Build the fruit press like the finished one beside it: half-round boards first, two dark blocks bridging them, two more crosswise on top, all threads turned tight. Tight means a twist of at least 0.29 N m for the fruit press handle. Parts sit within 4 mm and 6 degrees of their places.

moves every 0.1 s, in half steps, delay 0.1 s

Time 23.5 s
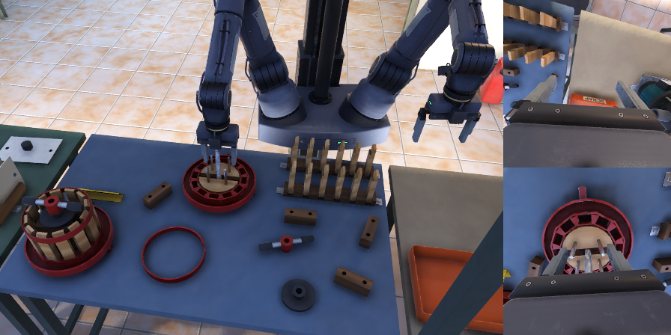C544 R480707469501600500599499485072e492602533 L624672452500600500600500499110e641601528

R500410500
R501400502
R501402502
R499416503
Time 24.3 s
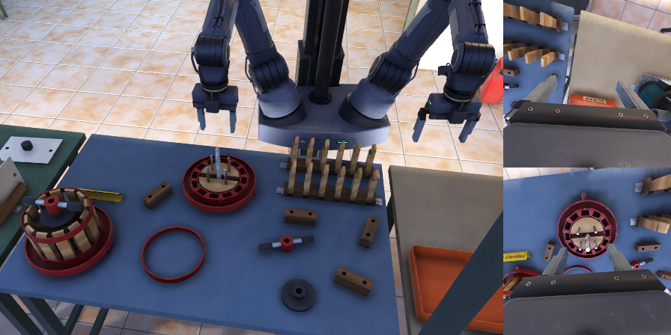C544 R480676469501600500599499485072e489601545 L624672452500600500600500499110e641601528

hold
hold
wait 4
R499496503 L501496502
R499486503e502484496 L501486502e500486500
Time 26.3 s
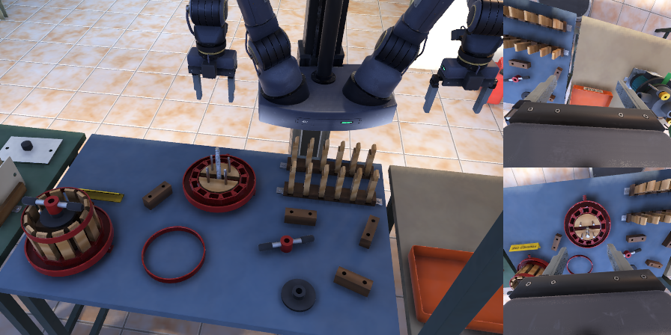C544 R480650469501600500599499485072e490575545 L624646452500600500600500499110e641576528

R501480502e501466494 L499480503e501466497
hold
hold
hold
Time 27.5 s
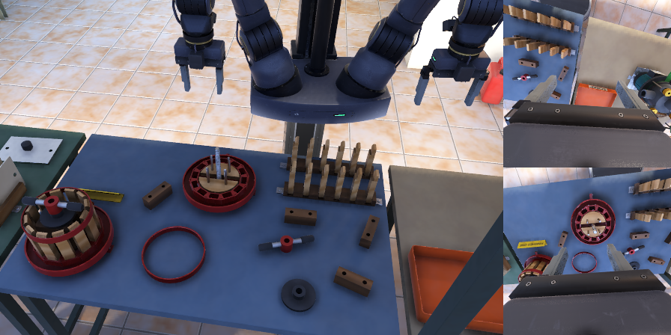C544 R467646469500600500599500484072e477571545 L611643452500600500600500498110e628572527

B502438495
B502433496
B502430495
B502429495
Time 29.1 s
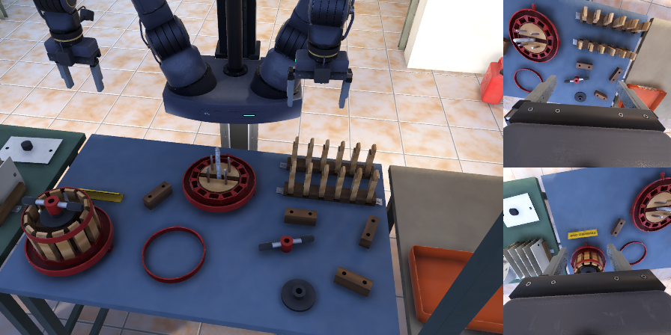C544 R397646472501600500598499481072e410571548 L541643450500600500600500495110e560572525

R504506499500508500538 L508508502
R514516496502520499500 L522522500
R527532489504540499500 L538544499
R536546486504558499500 L544564497
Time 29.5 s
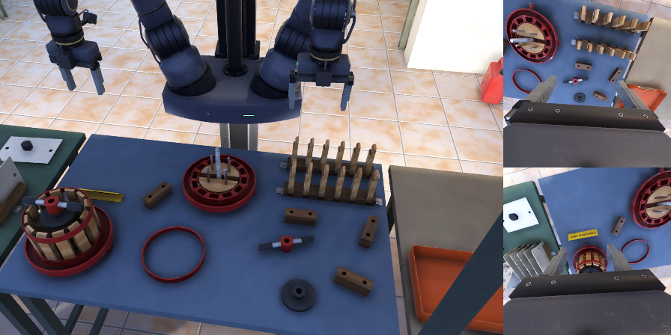C544 R400650471501600501594499467077e411571545 L544647450500600500600500495110e561572524

R543554481503566498500 L538582499
R546558479504572495500 L529590500
R545560477504574495500 L516582502
R547562476504578495500 L507572503
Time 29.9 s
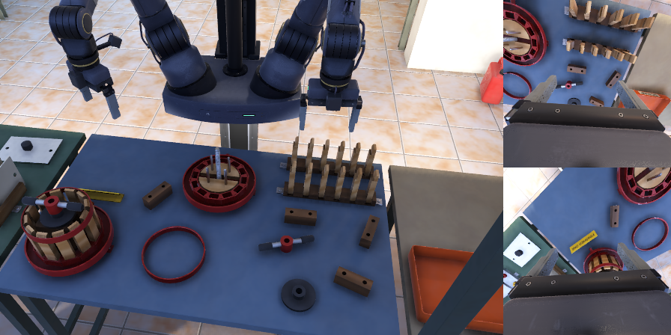C544 R409662466504600503567499426110e414571535 L550665449500600501600500495110e561574519

R546560479504576495500 L501548502
R548560478501576494500 L499530503
R547562476501576494500 L499512503
R547560476500574493500
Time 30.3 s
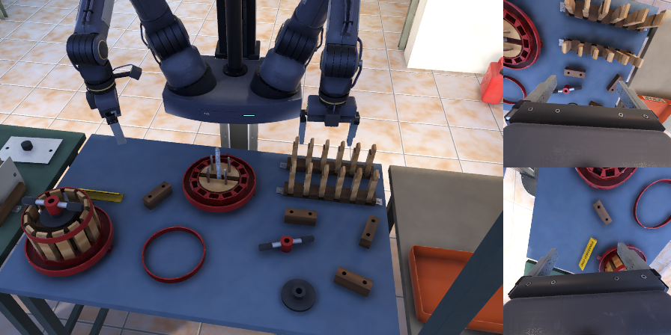C544 R418675461509600502519500402110e419572525 L550672449500600500600500495110e561574516

R545560474500574493500
R545562474498576494500
R544568476498574494500
R542580477497570495500
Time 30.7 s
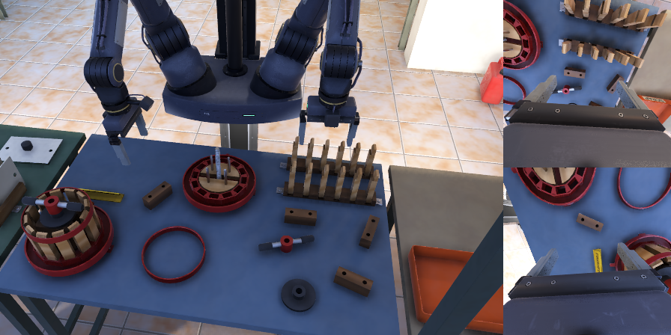C544 R427688455513599495466500406110e426575514 L550672449500600500600500495110e561574517

R533592481497556495500
R524600486498542497500
R513594494499526498500
R506582498499512498500
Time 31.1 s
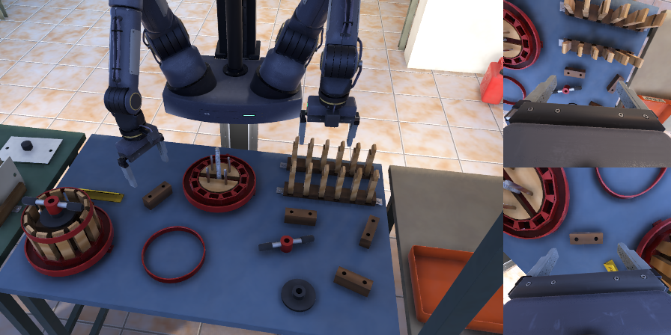C544 R433708452513599490439500421110e432584499 L550672449500600500600500495110e561574517

R503558501497504499500
R501534502
R502516503
hold
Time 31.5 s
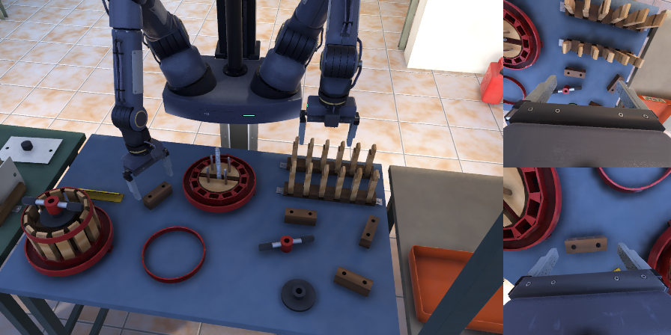C544 R433717452513599489437500422110e430589493 L550672449500600500600500495110e561574517

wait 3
R498498501
R498496501
hold
hold
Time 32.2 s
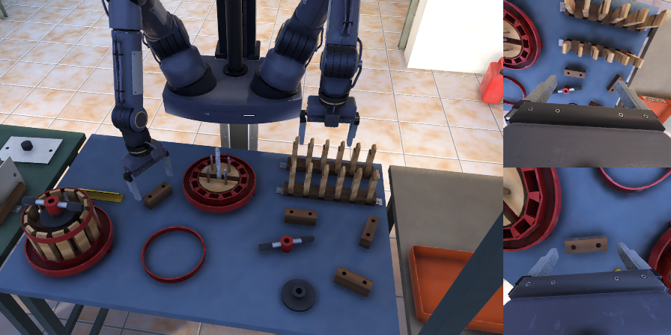C544 R433717452513599489437499422110e430589493 L550672449500600500600500495110e561574517

hold
R499512503
R501528504502500499500
R502544503
R502552503500500500460
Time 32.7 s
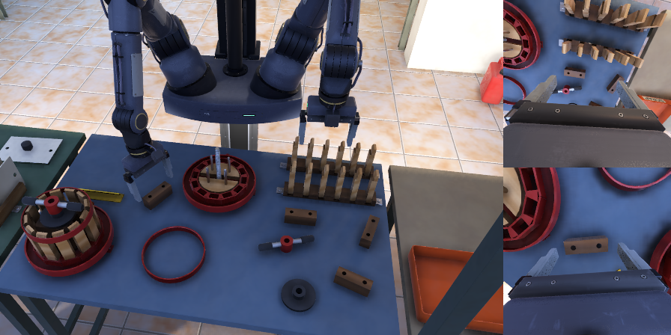C544 R433720452513599490437500422110e429592490 L550672449500600500600500495110e561574517

R501544504500502500460
R499530503499502498460
R501512502499500498500
R499504503500498500460
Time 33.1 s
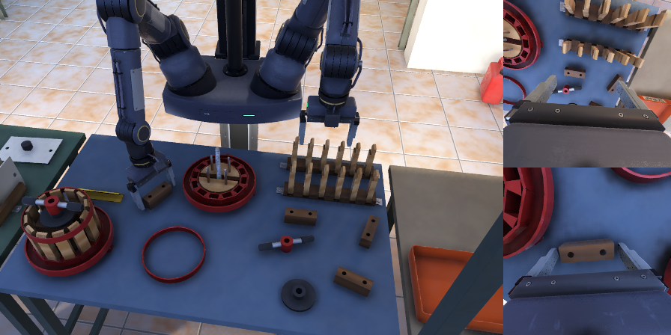C544 R433729452514599490437501423101e427597486 L550672449500600500600500495110e561574517

R501498502500500500460
R500498500500500500490
R500498500500500500490
R498498501500500500490
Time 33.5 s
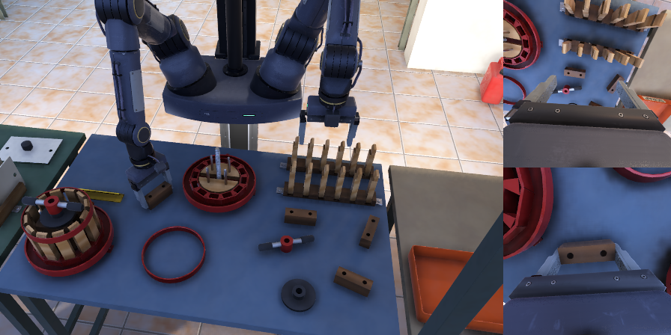C544 R434729452514599490437501422087e427597486 L550672449500600500600500495110e561574517

R499498503
hold
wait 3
R499482503
R502458503500498500500
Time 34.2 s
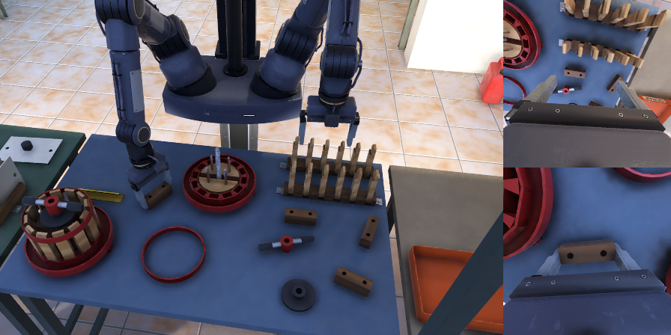C544 R433729452514599490437501423087e427597486 L550672449500600500600500495110e561574517

R513426506500494500500
R528406510500488500500
R554402517500480500500
R575414522500470500500
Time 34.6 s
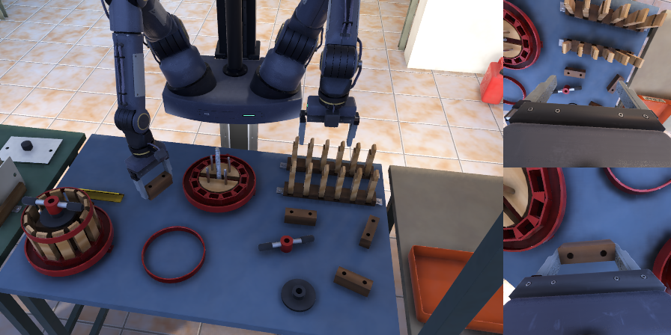C544 R437713453514599490441500419087e433585498 L550672449500600500600500495110e561574517

R594428529500462500500
R600440532500460500500
R599450533500460500500
R595454531502462499500
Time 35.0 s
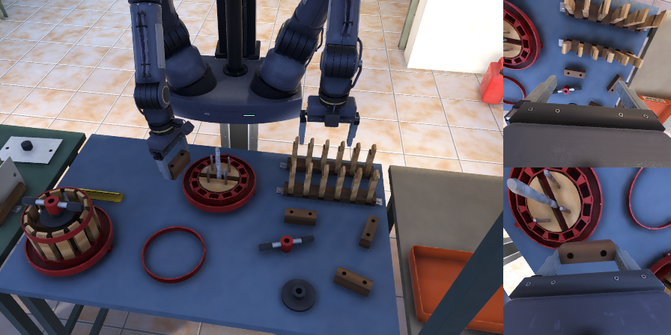C544 R456699459516599494464500407087e442577509 L550672449500600500600500495110e561574517

R577472526502468499500
R557492520500476500500
R529512512500488500500
R513520506
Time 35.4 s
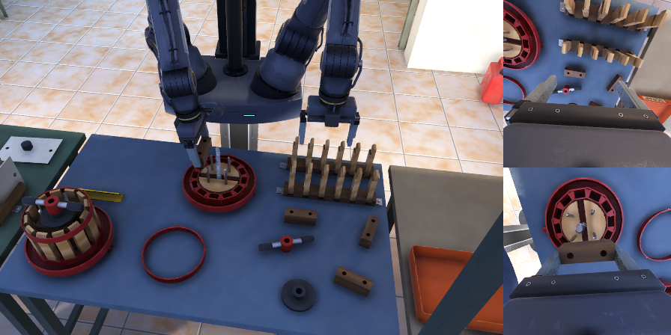C544 R471695464516599498484501401087e447576511 L550672449500600500600500495110e561574516

R501516502
R499508503500498500500
R499500503
hold
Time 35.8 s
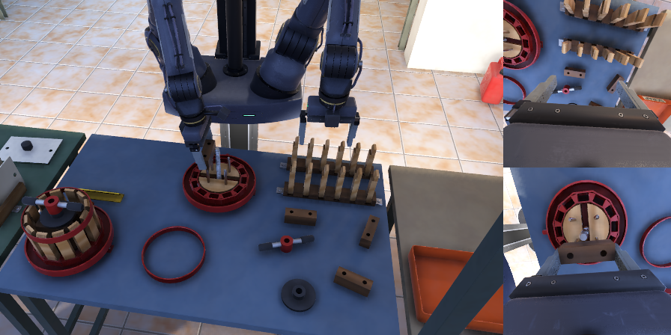C544 R471698464516599499485501401087e447577509 L550672449500600500600500495110e561574517

hold
R501506502499502498500
R503512505
R503516505
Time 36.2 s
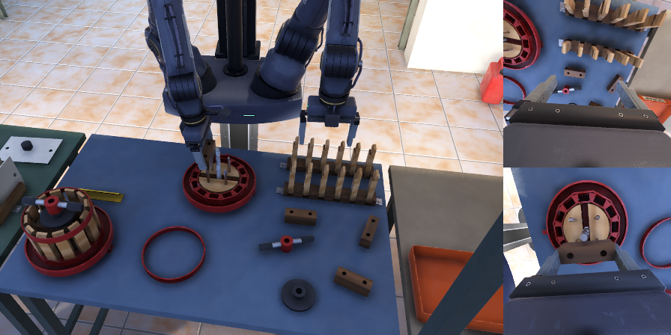C544 R472699464517599498484501401087e448578509 L550672449500600500600500495110e561574517

R501516502
R498522501
R498526501
R499536503
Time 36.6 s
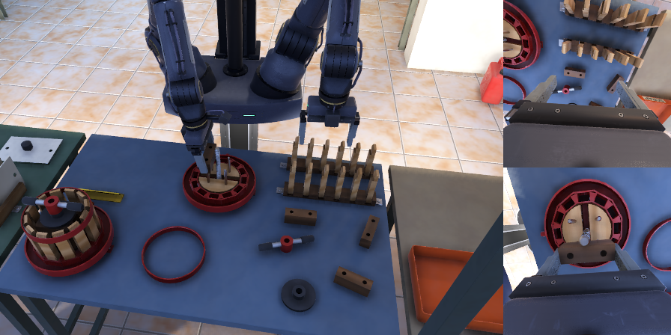C544 R472703464517599498484501401087e449580505 L550672449500600500600500495110e561574517

R499544503
R499548503
R499544503
R498530501
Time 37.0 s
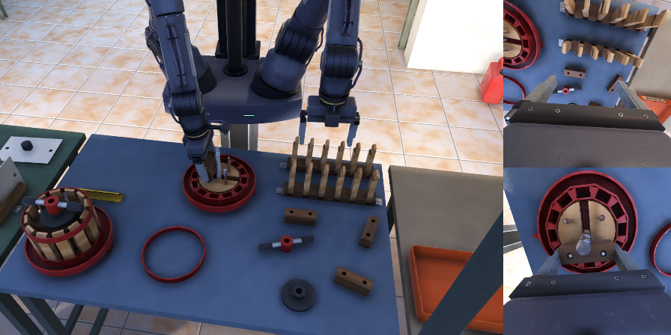C544 R472713464517599498484501401087e450585498 L550672449500600500600500495110e561574517

R498518501
R498508501
hold
hold
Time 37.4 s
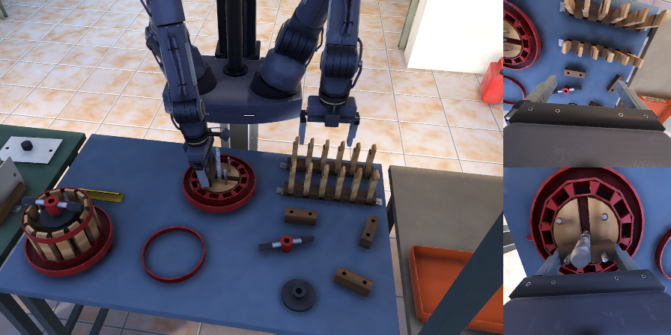C544 R472716464517599498484501401087e450587496 L550672449500600500600500495110e561574517

R499500503500500500513
hold
hold
hold
hold
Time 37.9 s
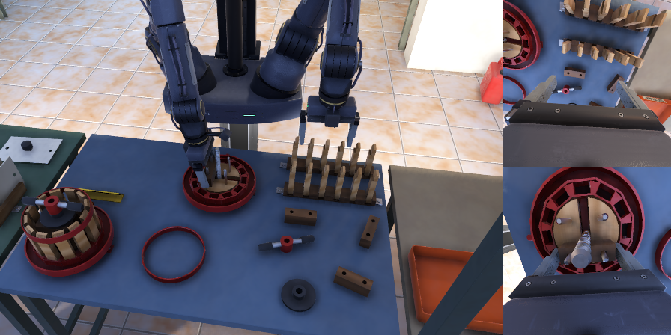C544 R472716464517599498484501401100e450587496 L550672449500600500600500495110e561574517

hold
R498490501 L496504498
R498476501 L489516488503502501500
R489450502500496500500 L478536474507504500500
R476426504500490500500 L467558457512506499500
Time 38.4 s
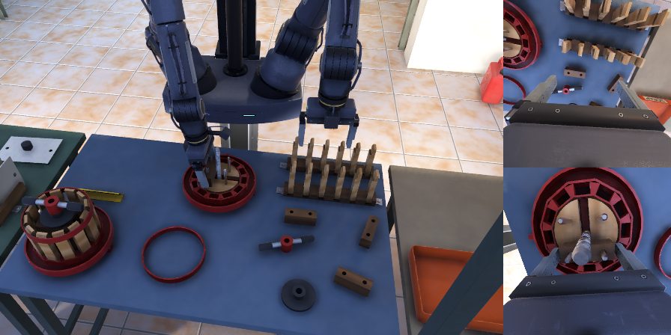C544 R472713464517599498485501401100e449584500 L549675447500600502600500494110e559576511

R451416506499478503500 L460576450515506497500
R425426509500466507500 L458588448515508497500
R404436511500456507500 L463598455513506498500
R396446509500452507500 L469606465509506499500
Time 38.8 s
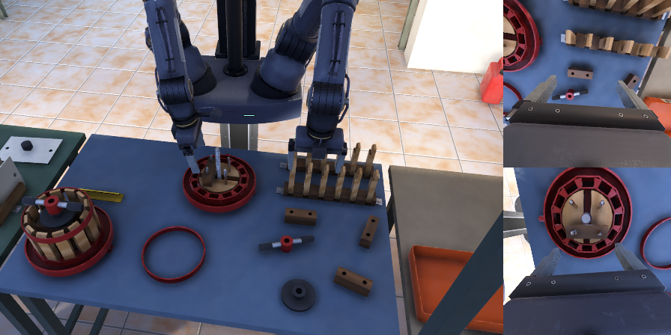C544 R461697465514599501503500400100e438576512 L541691437502599512599500489110e552589490

R394452511498450508500 L479602476504504499500
R392452512497450509500 L488596486502502499500
R391450510497450509500 L496578493
R395452508498452508500 L498552501500500500500
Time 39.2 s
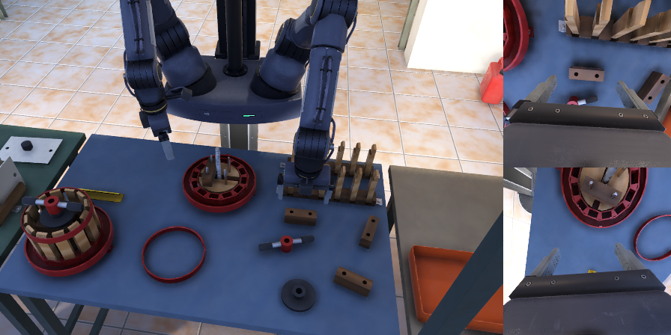C544 R439687467509600503537499407100e425572521 L538712432503599517599500487110e548601478

R395452508497452507500 L498526501
R396452509496450508500 L500510500
R405454508494454506500
R418460507496462505500
